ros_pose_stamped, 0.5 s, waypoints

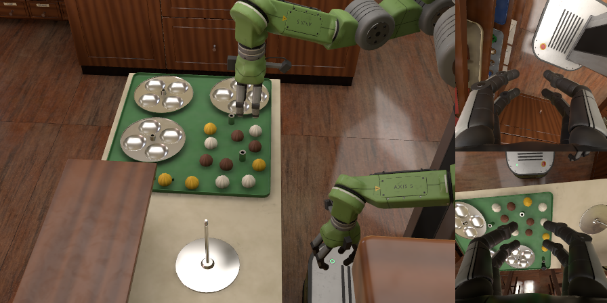R 459 2 1056, 0 0 -100, 0 100 0, 41, tips 18 -29 146, 18 28 146, -18 28 146, -18 -28 146. L 213 188 728, 0 0 -100, -94 -34 0, 39, tips 18 27 147, 18 -27 147, -18 -27 147, -18 27 147. Base. Camera 397 997 1889, 8 -70 -71, -99 -12 1
right_pose: {position: {x: 0.4589, y: 0.0018, z: 1.0562}, orientation: {x: 0.000, y: -1.000, z: 0.001, w: 0.001}}
right_gripper: {position: 0.0409}
right_thumb: {thumb_x: 0.0184, thumb_y: -0.0286, thumb_z: 0.1462}
right_index: {index_x: 0.0184, index_y: 0.0283, index_z: 0.1465}
right_middle: {middle_x: -0.0184, middle_y: 0.0283, middle_z: 0.1465}
right_ring: {ring_x: -0.0184, ring_y: -0.0283, ring_z: 0.1465}
left_pose: {position: {x: 0.2131, y: 0.1883, z: 0.7277}, orientation: {x: 0.818, y: -0.575, z: 0.000, w: 0.001}}
left_gripper: {position: 0.0388}
left_thumb: {thumb_x: 0.0184, thumb_y: 0.0275, thumb_z: 0.1468}
left_index: {index_x: 0.0184, index_y: -0.0273, index_z: 0.1466}
left_middle: {middle_x: -0.0184, middle_y: -0.0273, middle_z: 0.1466}
left_ring: {ring_x: -0.0184, ring_y: 0.0274, ring_z: 0.1466}
base: {forward: 0.0000, left: 0.0000, turn_left: 0.000}

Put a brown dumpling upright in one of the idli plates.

right_pose: {position: {x: 0.4530, y: -0.0756, z: 1.0679}, orientation: {x: -0.136, y: -0.957, z: 0.041, w: -0.253}}
right_gripper: {position: 0.0410}
right_thumb: {thumb_x: 0.0184, thumb_y: -0.0288, thumb_z: 0.1463}
right_index: {index_x: 0.0184, index_y: 0.0282, index_z: 0.1465}
right_middle: {middle_x: -0.0184, middle_y: 0.0282, middle_z: 0.1465}
right_ring: {ring_x: -0.0184, ring_y: -0.0282, ring_z: 0.1465}
left_pose: {position: {x: 0.2123, y: 0.1875, z: 0.7282}, orientation: {x: 0.818, y: -0.575, z: 0.000, w: 0.001}}
left_gripper: {position: 0.0392}
left_thumb: {thumb_x: 0.0184, thumb_y: 0.0277, thumb_z: 0.1468}
left_index: {index_x: 0.0184, index_y: -0.0279, index_z: 0.1468}
left_middle: {middle_x: -0.0184, middle_y: -0.0279, middle_z: 0.1468}
left_ring: {ring_x: -0.0184, ring_y: 0.0277, ring_z: 0.1468}
base: {forward: -0.0002, left: -0.0002, turn_left: 0.000}
